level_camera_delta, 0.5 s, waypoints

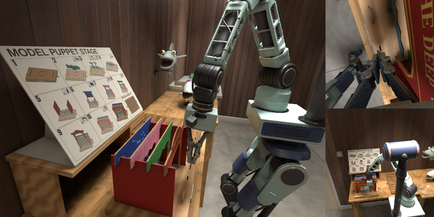R 113 354 513, -7 100 3, -96 -8 27, 3. Base. Camera 448, 1 33 94, 100 -3 0

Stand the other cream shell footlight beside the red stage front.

R490524486499500501497
